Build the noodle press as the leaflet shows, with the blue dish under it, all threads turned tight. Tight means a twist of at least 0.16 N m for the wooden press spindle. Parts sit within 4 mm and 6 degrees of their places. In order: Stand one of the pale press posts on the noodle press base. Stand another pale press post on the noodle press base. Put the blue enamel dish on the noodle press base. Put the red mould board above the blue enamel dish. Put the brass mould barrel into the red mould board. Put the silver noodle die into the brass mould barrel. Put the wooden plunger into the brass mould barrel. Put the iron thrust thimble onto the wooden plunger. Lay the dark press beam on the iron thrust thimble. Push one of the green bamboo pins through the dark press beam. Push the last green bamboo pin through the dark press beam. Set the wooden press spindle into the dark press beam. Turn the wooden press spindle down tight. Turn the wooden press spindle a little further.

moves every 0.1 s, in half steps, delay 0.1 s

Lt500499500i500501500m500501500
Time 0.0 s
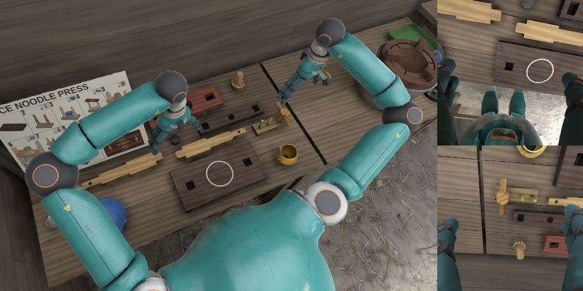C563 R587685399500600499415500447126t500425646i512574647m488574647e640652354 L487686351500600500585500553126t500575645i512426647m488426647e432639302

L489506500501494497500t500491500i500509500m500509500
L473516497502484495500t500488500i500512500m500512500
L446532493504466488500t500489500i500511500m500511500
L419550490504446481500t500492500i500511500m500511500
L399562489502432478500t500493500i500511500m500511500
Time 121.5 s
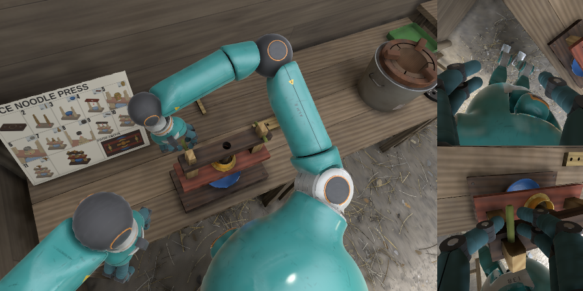C563 R495684342533594513584465542018t500482646i512517646m488517647e543616367 L474652270500600499534501594071t500545646i512457647m488457647e430609212

hold
hold
R494500513
R485500534
R479500547
R477500547
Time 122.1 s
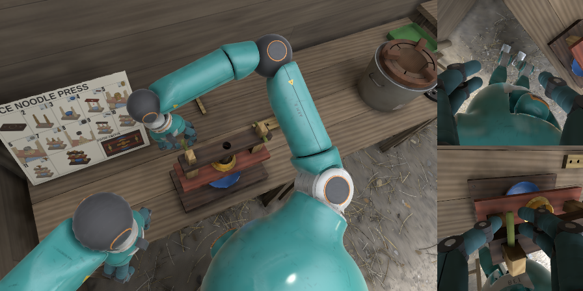C563 R493684347533594512584465542019t500481646i512517646m488518647e542618367 L474652270500600499534501594071t500545646i512457647m488457647e430609212

R478504532
R475510507
R476510494
R484508491
R495504491
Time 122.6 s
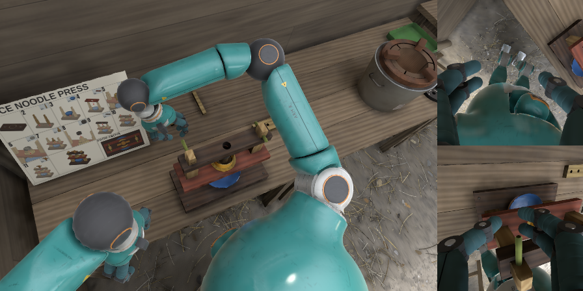C563 R486686351533594512584465542019t500481646i512517646m488518647e538620366 L474652270500600499534501594071t500545646i512457647m488457647e430609212

R504502488
R508500482
R511500479
R510500477
R509498479
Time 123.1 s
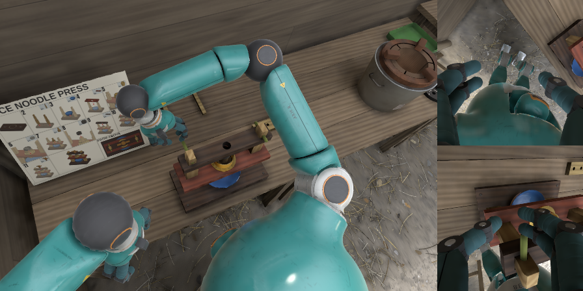C563 R488686347533594513584465542019t500481646i512517646m488518647e538620366 L474652270500600499534501594071t500545646i512457647m488457647e430609212

R508498482
R506500487
R503500492
hold
hold
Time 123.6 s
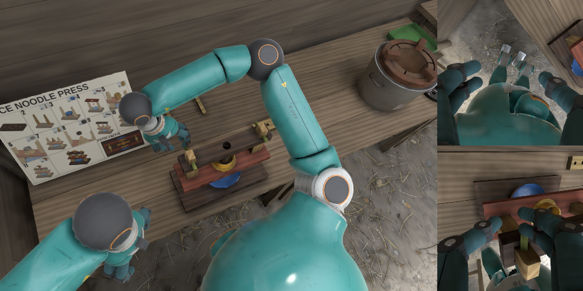C563 R489686343533594513584465542019t500481646i512517646m488518647e538619366 L474652270500600499534501594071t500545646i512457647m488457647e430609212

hold
R500502500t500492500i500508501m500508500
R500504500t500484500i500517501m500516500
Rt500481500i500520500m500520500
hold
hold
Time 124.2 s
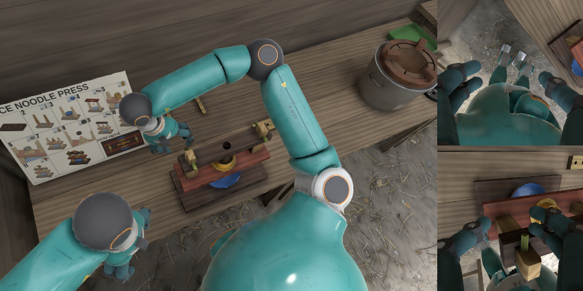C563 R490687343533594513584465542055t500463646i512536647m488536647e538619366 L474652270500600499534501594071t500545646i512457647m488457647e430609212

R499498503
R496488512
R494480528
R506484554498498505500e534492515
R526498578495498510500
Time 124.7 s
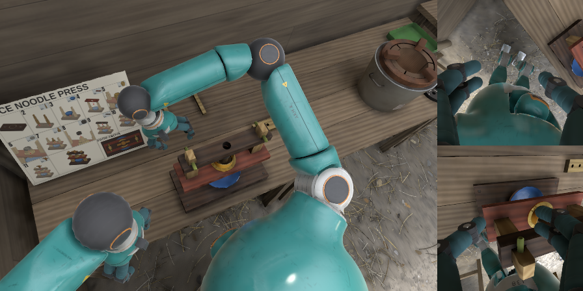C563 R489684349531594512584467543061t500461646i512539647m488539647e541618367 L474652270500600499534501594071t500545646i512457647m488457647e430609212

R550520590494498513500
R568542594493500516500
R578556586494500517500
R583564577494498517500e621534535
R586568568494498517500e622530522
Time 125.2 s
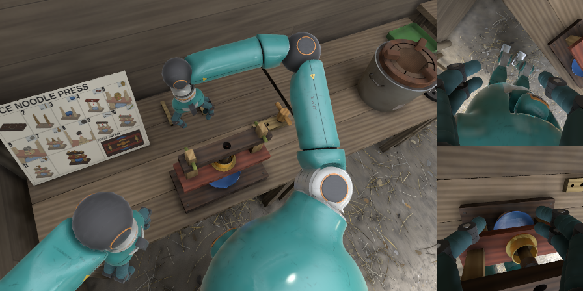C563 R506695372517598506587482545061t500461646i512539647m488539647e570626379 L474652270500600499534501594071t500545646i512457647m488457647e430609212

R586570563494500517500
R585570559494502517500
R582568556495502515500
R564550544496502512500
R541532529
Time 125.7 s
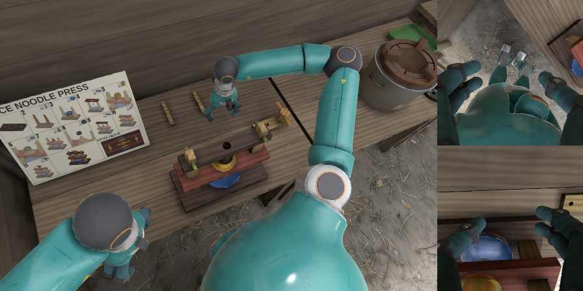C563 R527712387502600500589498545061t500461646i512539647m488539647e598634379 L474652270500600499534501594071t500545646i512457647m488457647e430609212

R518514514500500504500
hold
hold
hold
B499498500
B496494500
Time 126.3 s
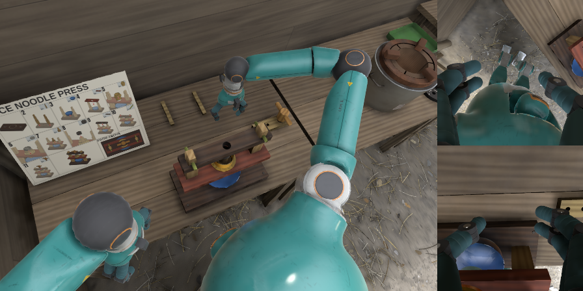C563 R530714389500600500589500545061t500461646i512539647m488539647e601634379 L474652270500600499534501594071t500545646i512457647m488457647e430609213

B491489500
B487483500
B483477500
B480472501
B477468501
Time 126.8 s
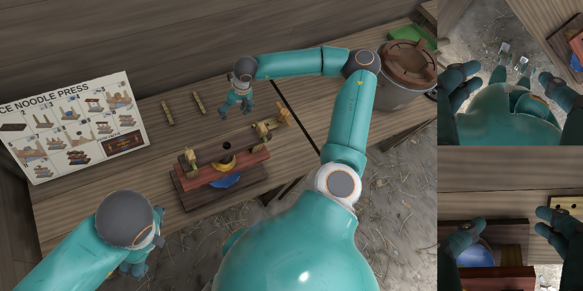C563 R540714390500600500589500545061t500461646i512539647m488539647e613634381 L484652272500600499534501594071t500545646i512457647m488457647e442609215

B475466500
B474465500
B474464501
B475465501
B476467500
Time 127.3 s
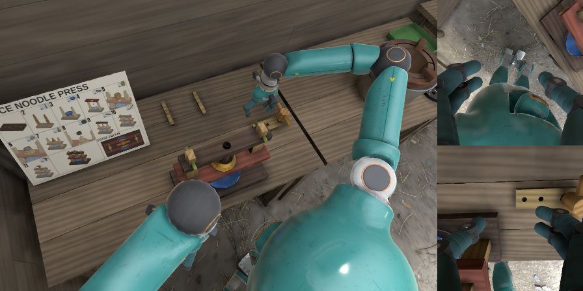C563 R564714395500600500589500545061t500461646i512539647m488539647e636634385 L509652276500600499534501594071t500545646i512457647m488457647e465609219

B478470500
B481474500
B484479500
B488484500
B493490501
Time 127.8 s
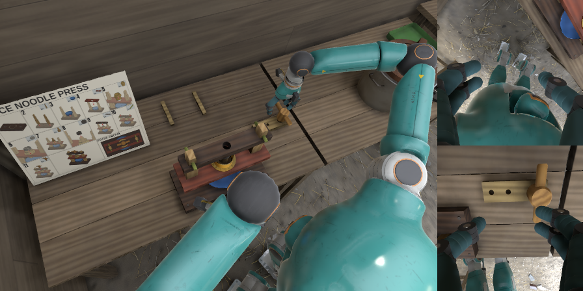C563 R580714398500600500589500545061t500461646i512539647m488539647e652634388 L525652279500600499534501594071t500545646i512457647m488457647e481609222

hold
hold
hold
hold
hold
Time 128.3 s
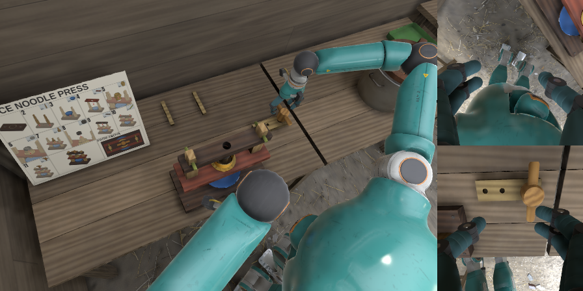C563 R581714398500600500589500545061t500461646i512539647m488539647e653634389 L526652279500600499534501594071t500545646i512457647m488457647e482609222

R521510520
R535522536
R538536539499502498500
R530544529497504499500
R517532517
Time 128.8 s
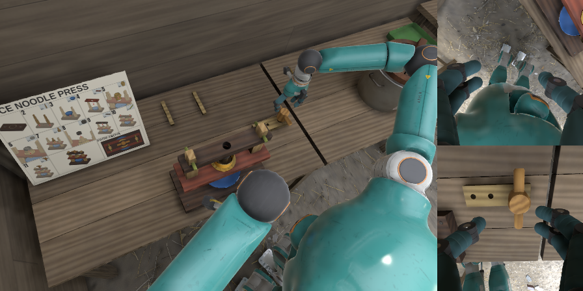C563 R588720405501600499590500544061t500461646i512539647m488539647e656637388 L526652279500600499534501594071t500545646i512457647m488457647e482609222

hold
hold
hold
hold
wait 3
R497512499t500505500i500495500m500495500
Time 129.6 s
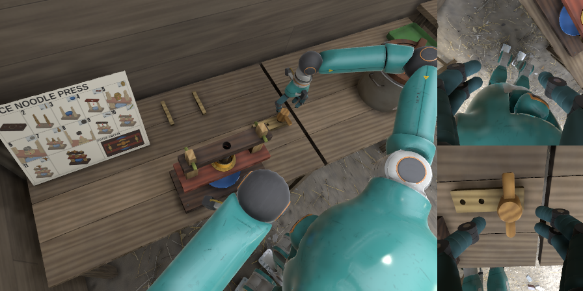C563 R589722406501600499590500543061t500461646i512539647m488539647e656637388 L526652279500600499534501594071t500545646i512457647m488457647e482609222

R496526500
R497542499t500505500i500495500m500495500
R498548501t500506500i500495500m500495500
R500544500t500506500i500495500m500495500
R500534500t500506500i500495500m500494500
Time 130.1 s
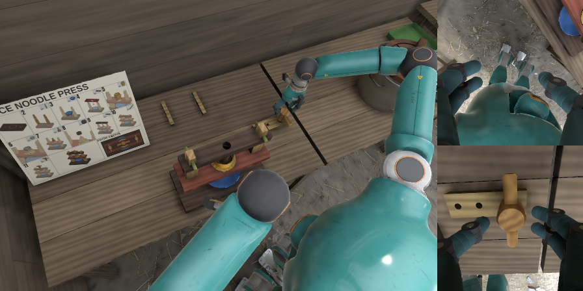C563 R588731406501600499590500543048t500468646i512533647m488533647e653640390 L526652279500600499534501594071t500545646i512457647m488457647e482609222

R500518500t500506500i500495500m500494500
Rt500506500i500495500m500494500
R500500500t500506500i500495500m500494500
Rt500502499i500495500m500499499
Rt500501499i500495500m500499499
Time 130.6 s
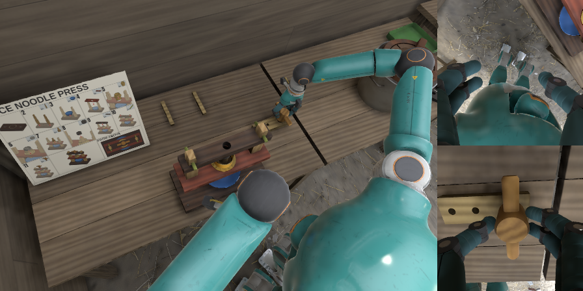C563 R588735406500600499590500543034t500474646i512525647m488527647e652641390 L526652279500600499534501594071t500545646i512457647m488457647e482609222

Rt500507498i500497499m500494499
Rt500517495i500492497m500488497
Rt500521493i500488496m500485496
R500498500t500519493
R500490500m500485496
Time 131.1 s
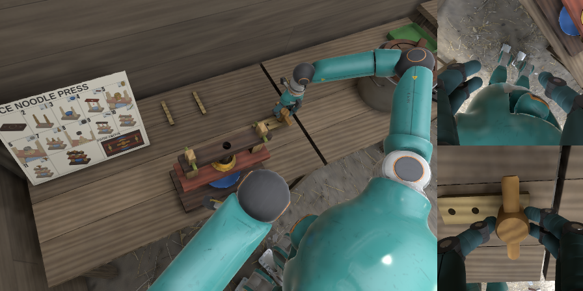C563 R589735406500600499590500543031t500477646i512524646m488526647e653641390 L526652279500600499534501594071t500545646i512457647m488457647e482609222

R500480500t500517494
R500468500
R500460500
R500454500499498498500t500520493i500486496m500483495
R497448497499496498500t500522491i500484495m500481494
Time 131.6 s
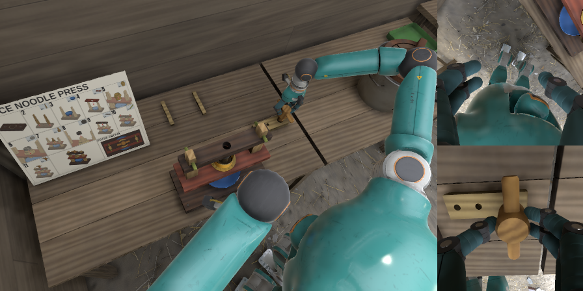C563 R589726406501600499590500544031t500477645i512524646m488526647e655638389 L526652279500600499534501594071t500545646i512457647m488457647e482609222

R479428489502490499500t500524490i500482494m500479493e498476494
R456406476503480501500
R437398464503472501500
R430402456503468501500
R423404450503464501500
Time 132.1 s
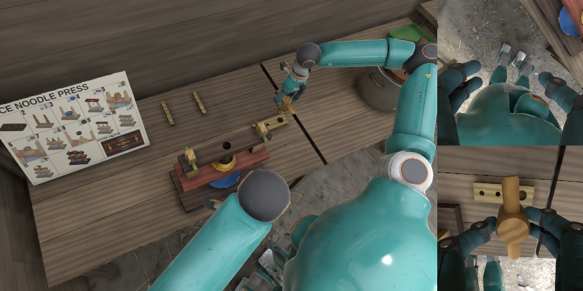C563 R577703399500600501579499561030t500477645i512524646m488526647e650632389 L526652279500600499534501594071t500545646i512457647m488457647e482609222

R420406447502462499500e431464503
R418410444502460499500
R421414438502458499500
R422418431502454499500
R421420428502450499500
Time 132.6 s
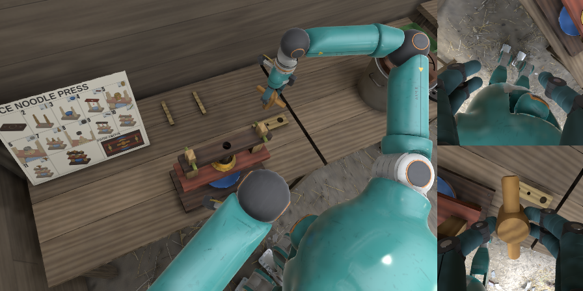C563 R557681385500600503554498584030t500477645i512524646m488526647e630623388 L526652279500600499534501594071t500545646i512457647m488457647e482609222

R422428421501448497500e412460476
R424436414501446497500
R427446406501442497500
R430462401499440496500
R433484397499442496500
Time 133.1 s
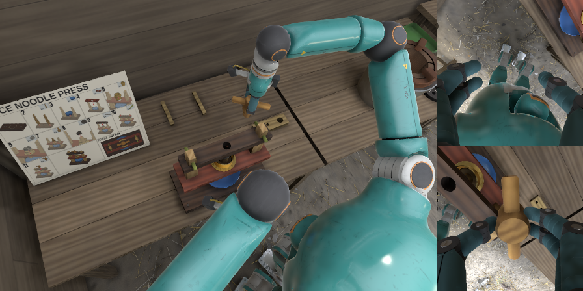C563 R537664362500600504506496600030t500477645i512524646m488526647e606615381 L526652279500600499534501594071t500545646i512457647m488457647e482609222

R440506401499446496500e421496462
R460524430497460499500e448504475
R480532465498478501500
R494524490498490501500
hold
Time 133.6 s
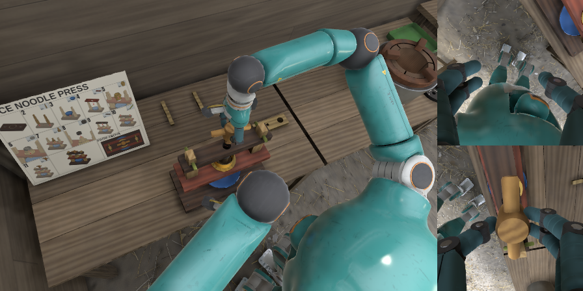C563 R526668344501600503470498595030t500477645i512524646m488526647e593616375 L526652279500600499534501594071t500545646i512457647m488457647e482609222

hold
hold
R499500498500502500500
R499504496499504498500
R499506496499504498500
R499508498
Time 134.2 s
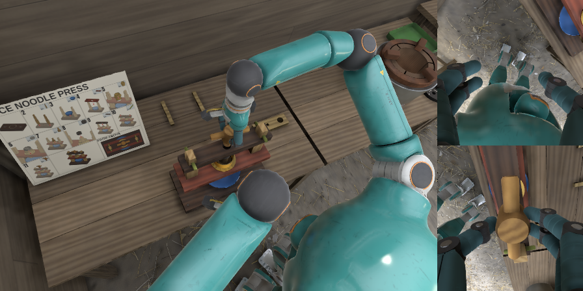C563 R526668343502600502470499596030t500477645i512524646m488526647e592617375 L526652279500600499534501594071t500545646i512457647m488457647e482609222

R500508500
R501508502
R501508502
R500508500
R500510500
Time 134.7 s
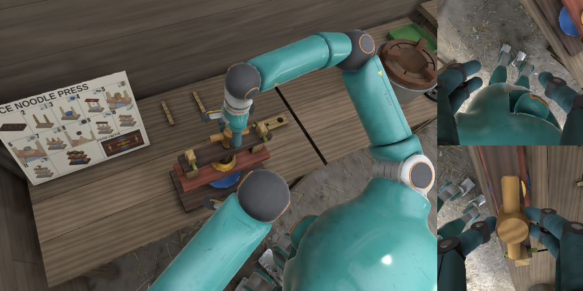C563 R526671343502600502471499596030t500477645i512524646m488526647e592618376 L526652279500600499534501594071t500545646i512457647m488457647e482609222

R500510500
R500506500
hold
hold
R498500501500532500500
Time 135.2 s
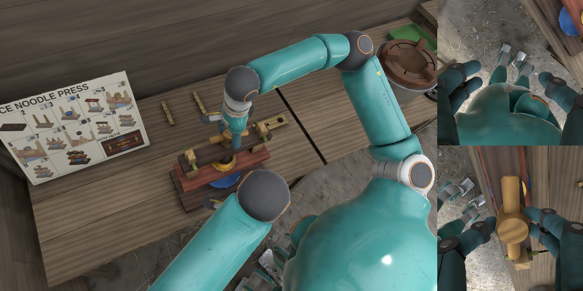C563 R526672343502600502471499596030t500477645i512524646m488526647e592618376 L526652279500600499534501594071t500545646i512457647m488457647e482609222

R498502501500564500500
R498502501498590501500e503482492
R496502501498604501500
R496502501498612501500
R498502501498614501500e507480491
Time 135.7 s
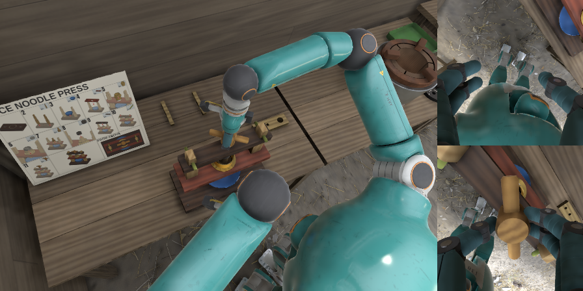C563 R525673344503600500541499591030t500477645i512524646m488526647e592615374 L526652279500600499534501594071t500545646i512457647m488457647e482609222

R499502503498614501500
R499502503498612501500
R499502503498612501500e511476489
R501502502498612501500
R501502502498602501500
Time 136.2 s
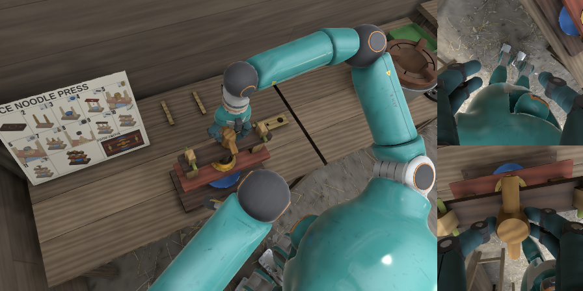C563 R525673345502600498599499511030t500477645i512524646m488526647e595608371 L526652279500600499534501594071t500545646i512457647m488457647e482609222

R501502502498586501500
R498500501498552501500
R498500501
hold
hold
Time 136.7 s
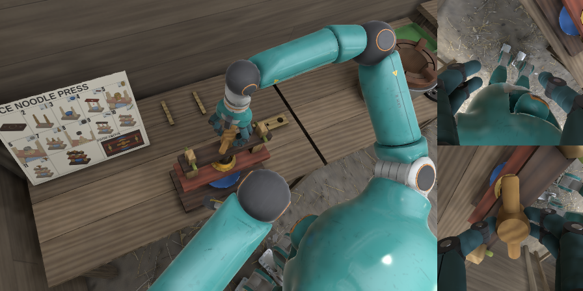C563 R525673345500600496592498460033t500476646i512526646m488528647e596607371 L526652279500600499534501594071t500545646i512457647m488457647e482609222

Rt500512496i500491497m500489497
Rt500501500i500499500m500499500
Rt500499500i500501500m500501500
Rt500497500i500502500m500502500
Rt500496500i500503500m500503500
Rt500491500i500507500m500507500
Rt500484500i500517500m500515500
Rt500478500i500523500m500521500
Rt500475500i500526500m500525500
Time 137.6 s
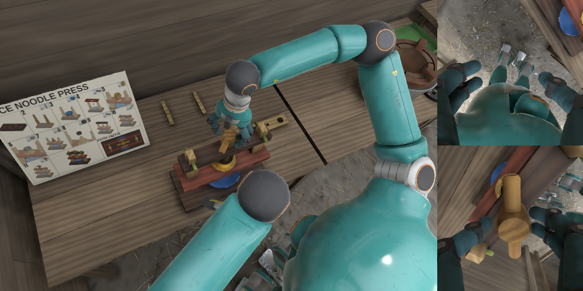C563 R525673345500600496592499461057t500463646i512538647m488538647e596607371 L526652279500600499534501594071t500545646i512457647m488457647e482609222

Ri500516499m500516499
Rt500490499i500508499
hold
Ri500501500
Rt500499500
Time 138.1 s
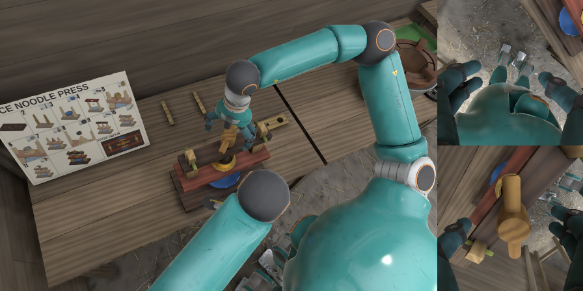C563 R525673345500600497592499461099t500442645i512558646m488558646e596607371 L526652279500600499534501594071t500545646i512457647m488457647e482609222

hold
hold
R513500506502500499500
R537498518506500498500e533486507
R561498524506500500500
R574498519504500500500
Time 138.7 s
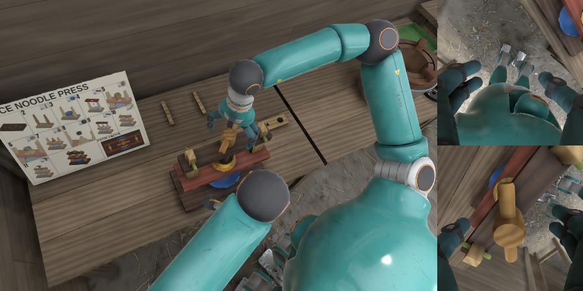C563 R530673347501600499592499461100t500441645i512558646m488558646e603605372 L526652279500600499534501594071t500545646i512457647m488457647e482609222

R576502503
R572502481e554508524
R559502458e532508516
R542502441e507506506
R514500430e476500492
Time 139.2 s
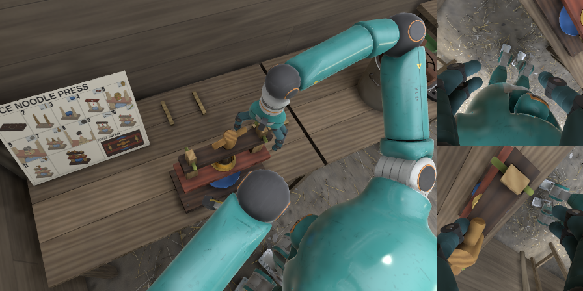C563 R548673343500600501592500461101t500440645i512558646m488558646e614606377 L526652279500600499534501594071t500545646i512457647m488457647e482609222

R487502428499500498500t500502500
R462502440
R440502456
R429502482
R427502511
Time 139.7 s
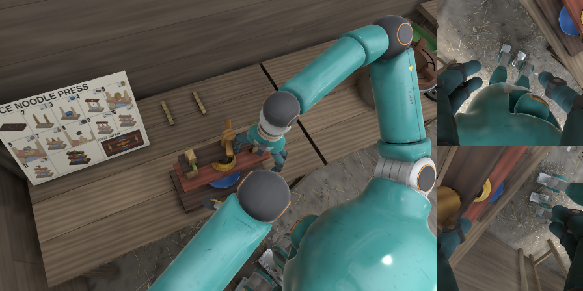C563 R541674328501600501592499460098t500443645i512558646m488558646e599605371 L526652279500600499534501594071t500545646i512457647m488457647e482609222

R439502536t500498500
R456502558
R482502569
R507502574t500498500e533508524
R533502564
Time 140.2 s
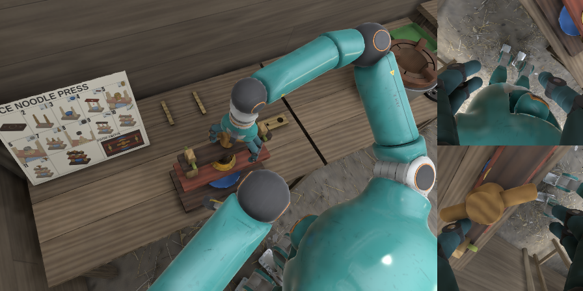C563 R529674341501600500592499461099t500441645i512558646m488558646e597609373 L526652279500600499534501594071t500545646i512457647m488457647e482609222

R557502547t500499500
R569502523
R573502495
R564500467
R548502445
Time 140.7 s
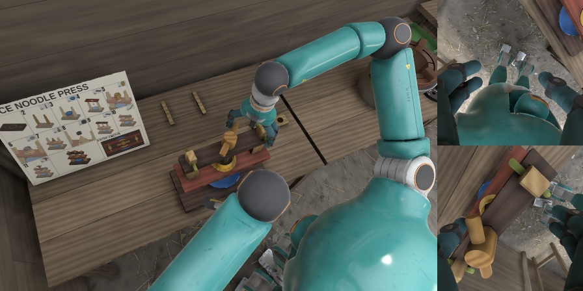C563 R545675347500600500592500461102t500439645i512558646m488558646e613609379 L526652279500600499534501594071t500545646i512457647m488457647e482609222

R524502433t500502500e492478484
R497502426
R470502434t500502500
R446502448
R432500473
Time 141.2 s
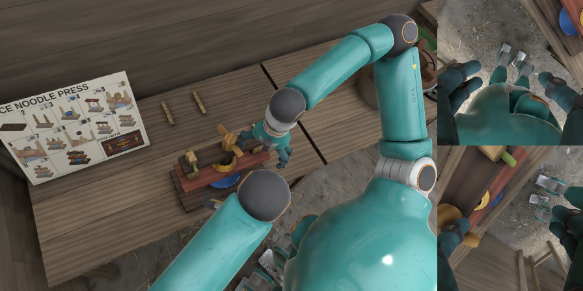C563 R546675331501600501592499460099t500441645i512558646m488558646e603605373 L526652279500600499534501594071t500545646i512457647m488457647e482609222

R429502499
R435502527
R447502552t500499500e483514500
R470502567t500498500
R498502572
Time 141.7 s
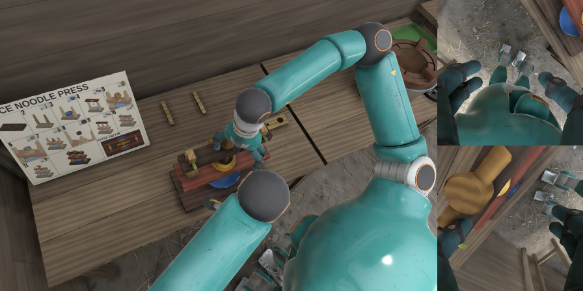C563 R529676336501600500592499461098t500442646i512558646m488558646e595608371 L526652279500600499534501594071t500545646i512457647m488457647e482609222

R526502567
R549502556
R564502533t500499500
R572502504
R568502476
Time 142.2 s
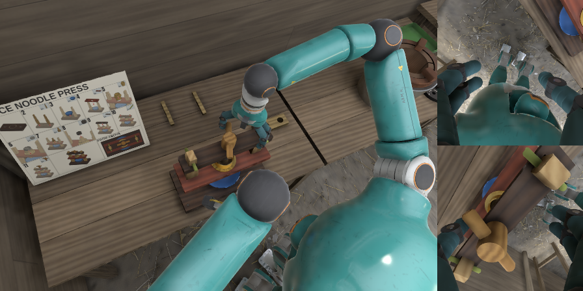C563 R540676349501600500592500461101t500439645i512558646m488558646e610610379 L526652279500600499534501594071t500545646i512457647m488457647e482609222

R557502452e532484499
R533500436t500502500e503478486
R509502428e474478478
R480502431t500503500
R454502443
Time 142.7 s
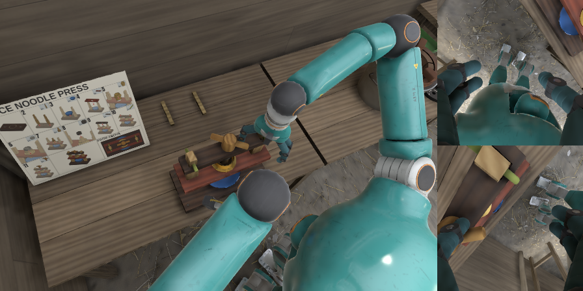C563 R549677335501600501592500460100t500440645i512558646m488558646e608606375 L526652279500600499534501594071t500545646i512457647m488457647e482609222

R436502462t500501501
R427502489
R432502518
R442502544t500498500
R464502561
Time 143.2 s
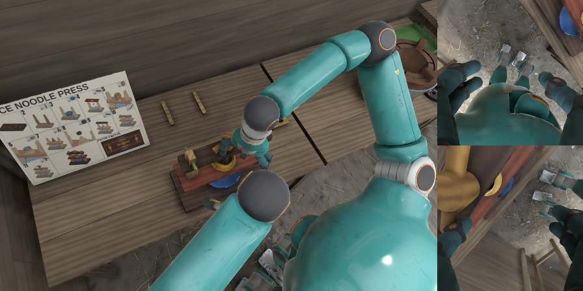C563 R532677331501600500592499461097t500443646i512558646m488558646e594608371 L526652279500600499534501594071t500545646i512457647m488457647e482609222

R487502572t500497499e518512519
R514502570t500497499e537506524
R540502560
R561502541
R571502518
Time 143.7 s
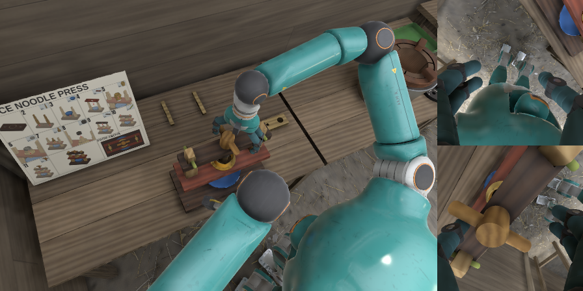C563 R534678348501600500592499461101t500440645i512558646m488558646e605611378 L526652279500600499534501594071t500545646i512457647m488457647e482609222

R570502488
R560502462
R542500441t500502500
R518500429e484476480
R490502429t500503500e459476471
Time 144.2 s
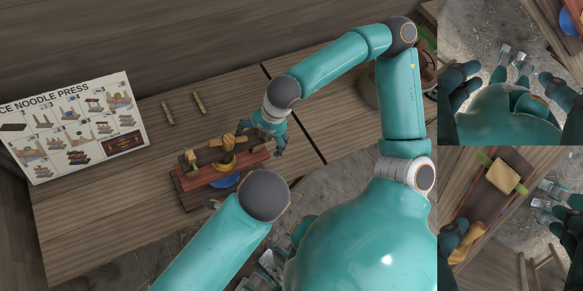C563 R550678338501600501592500460101t500440645i512558646m488558646e611608378 L526652279500600499534501594071t500545646i512457647m488457647e482609222

R465502436
R454502453
R460500475
R475494490
R493480498t500499500
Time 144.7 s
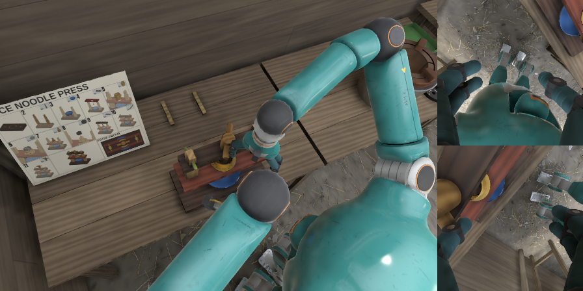C563 R541679328501600501592499460098t500443645i512558646m488558646e599606372 L526652279500600499534501594071t500545646i512457647m488457647e482609222

R503468501t500498500
R503464503
R502472499
R500486500
hold
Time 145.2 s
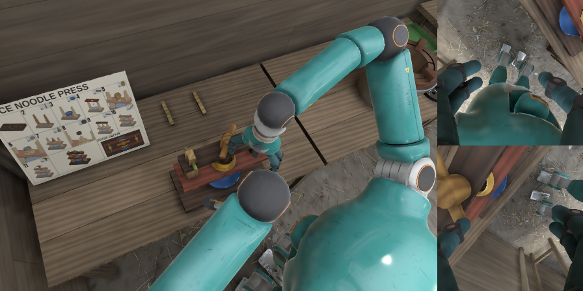C563 R541671328501600500592499461100t500441645i512558646m488558646e601604371 L526652279500600499534501594071t500545646i512457647m488457647e482609222

hold
hold
R472502532500494500500t500509500i500491500m500491500
R442504565500488500500t500512500i500487500m500487500e479522508
R428506579499486498500t500511500i500487500m500487500e470526505
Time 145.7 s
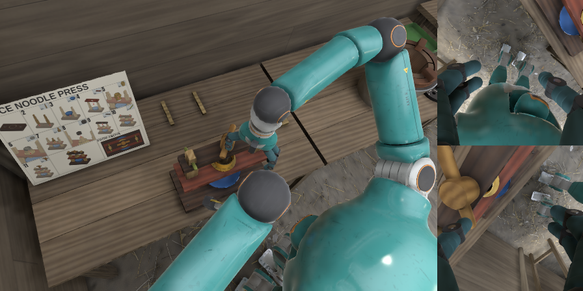C563 R533672337501600500594499466081t500450645i512549646m488549646e599606372 L526652279500600499534501594071t500545646i512457647m488457647e482609222

R434508573500486500500t500506500i500487500m500488500
R460520546t500504500i500489500m500489500
R485530517t500504500i500495500m500495500
R499532503t500507500i500496500m500496500
R502526499500500500500t500508500
